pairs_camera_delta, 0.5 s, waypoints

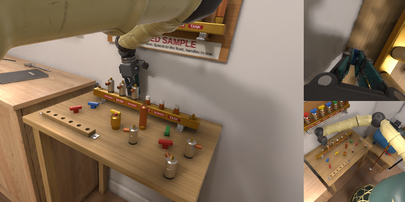R -86 -46 871, 9 86 50, -39 50 -78, 14. Camera 1131, 9 -91 -40

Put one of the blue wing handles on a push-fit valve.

position x=-24 y=-85 z=-89 rotation rx=+4.7 ry=+4.1 rz=-0.7 grip=-7
